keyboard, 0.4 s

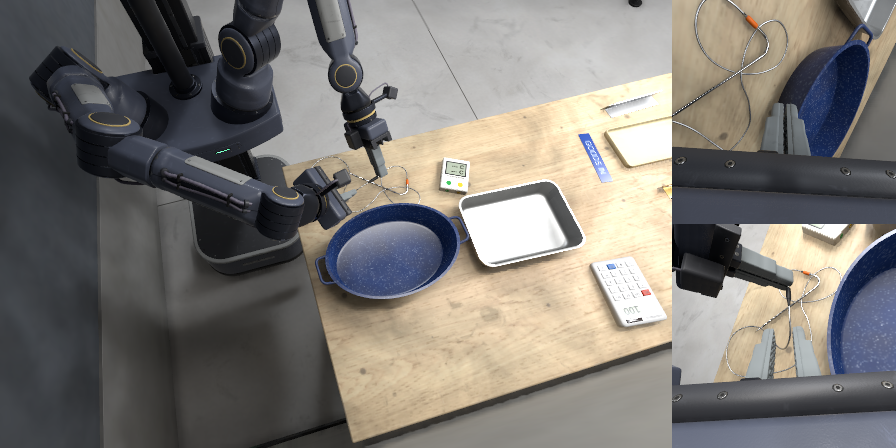R 10 681 385, 49 66 57, 56 26 -78, 17. L 88 717 452, 36 77 -53, 43 -64 -64, 1. Camera 819, -2 91 41, 100 2 0

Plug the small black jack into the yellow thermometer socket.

L> a22 s9 k3 q1 l2 x1
